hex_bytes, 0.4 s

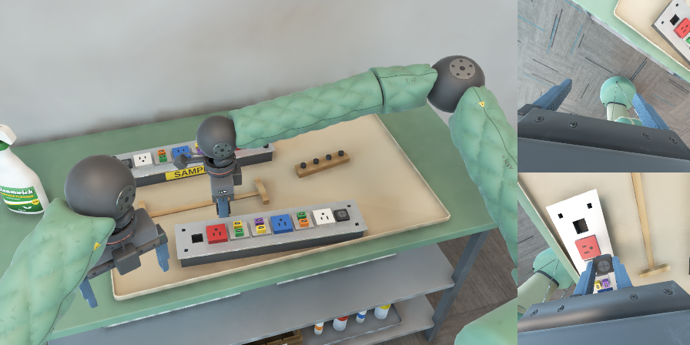R -75 887 791, 1 100 0, -14 0 99, 31. L -199 691 458, 0 100 0, 83 0 55, 110. Camera 1004, 1 70 71, 100 -1 0

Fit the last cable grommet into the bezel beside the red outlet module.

AE669A8E2806819774D69801801800800800801000
